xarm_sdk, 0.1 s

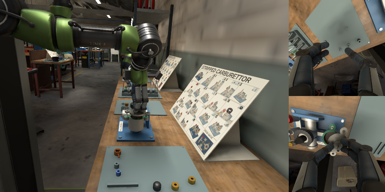R 412 -75 121, 1 -1 -100, 28 -96 1, 15, tips 0 -16 145, 12 17 146, -12 16 146. L 397 238 145, 15 18 -97, -62 -75 -24, 40, tips 0 29 146, 12 -28 146, -12 -28 146. Base. Camera 388 -641 331, 8 96 -28, 100 -7 6
right.set_servo_cartesian([412.2, -75.3, 120.5, 179.4, -0.5, 16.5])
right.set_gripper_position(100)
right.move_thumb(0.0, -15.6, 144.7)
right.move_index(11.5, 16.8, 146.2)
right.move_middle(-11.5, 15.9, 146.2)
left.set_servo_cartesian([396.9, 238.1, 145.2, -166.4, 0.1, -39.3])
left.set_gripper_position(269)
left.move_thumb(0.0, 29.2, 145.7)
left.move_index(11.5, -27.7, 146.5)
left.move_middle(-11.5, -28.0, 146.5)
base.move(0.0, 0.0, 0.0)

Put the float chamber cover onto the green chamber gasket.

right.set_servo_cartesian([410.1, -54.9, 119.9, 179.6, 0.0, 28.5])
right.set_gripper_position(3)
right.move_thumb(0.0, -6.1, 141.2)
right.move_index(11.5, 8.6, 143.6)
right.move_middle(-11.5, 8.7, 144.1)
left.set_servo_cartesian([396.6, 238.4, 145.1, -166.3, 0.0, -39.3])
left.set_gripper_position(271)
left.move_thumb(0.0, 29.5, 145.8)
left.move_index(11.5, -27.3, 146.3)
left.move_middle(-11.5, -28.2, 146.5)
base.move(0.0, -0.1, 0.0)
